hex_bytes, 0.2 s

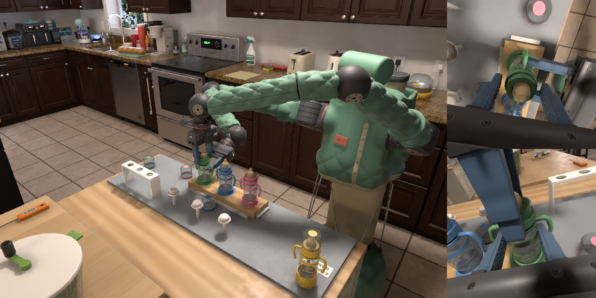R -79 619 1080, -61 30 -74, -77 0 64, 48. L -84 576 1075, 0 100 0, 67 0 74, 60. Base. Camera 721, -1 45 89, 100 1 0

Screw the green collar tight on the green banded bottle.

800800800800800800A6B80580080A80481A80AA7B800800800
